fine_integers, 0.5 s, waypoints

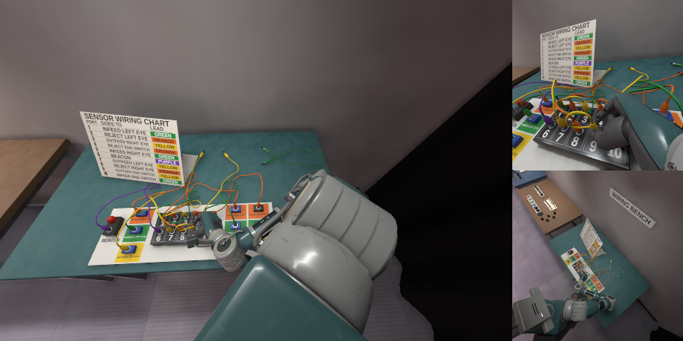R 390 -76 73, 58 44 -68, 62 -79 2, 1, tips 15 36 124, 16 58 125, 7 45 63, -10 43 56, -22 42 51. Base. Head -53 55. Camera 94 -61 706, 35 -46 -82, -80 -61 0
38996,-7609,7331,-25305,-8881,-11083,111,1543,3554,12404,1641,5808,12545,669,4523,6296,-1030,4295,5577,-2190,4213,5100,0,0,0,-9192,9570

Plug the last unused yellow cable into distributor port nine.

38915,-7483,6114,-25338,-8898,-11035,0,1888,6778,10898,2199,2666,10894,665,4534,6301,-1065,4247,5616,-2121,4133,5181,-3,6,-1,-9190,9545
